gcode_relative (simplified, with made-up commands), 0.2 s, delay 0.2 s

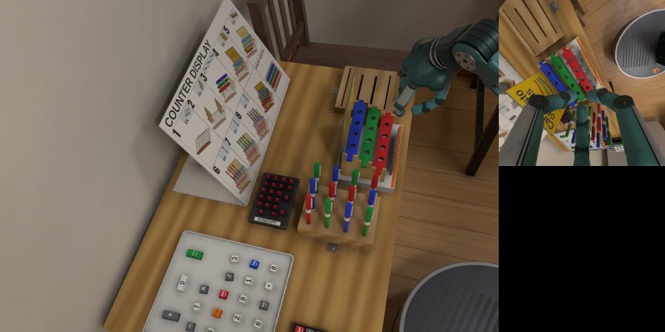R 433 -82 202, 18 6 -98, -75 65 -10, 20, tips 0 -18 153, 16 9 153, -16 9 152. Base. Camera 261 578 936, 40 -41 -82, -81 -58 -11

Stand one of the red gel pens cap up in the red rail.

G91 G1 X-5.4 Y38.8 Z-3.1 A-0.9 B2.5 C0.0 S20.2
